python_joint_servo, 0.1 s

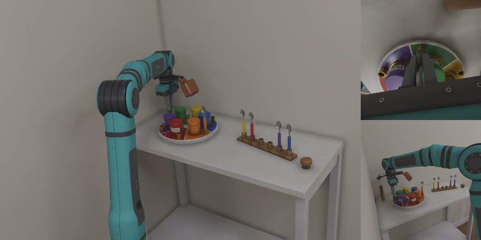R joints 17 9 91 0 80 115, 722 -199 947, 0 0 -100, 75 -66 0, 10. Base. Camera -1040 -204 1690, 91 -2 -42, -7 -99 -11
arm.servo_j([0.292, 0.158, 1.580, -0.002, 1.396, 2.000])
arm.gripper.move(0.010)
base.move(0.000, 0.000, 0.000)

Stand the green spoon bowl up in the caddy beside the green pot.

arm.servo_j([0.292, 0.159, 1.581, -0.001, 1.396, 2.000])
arm.gripper.move(0.028)
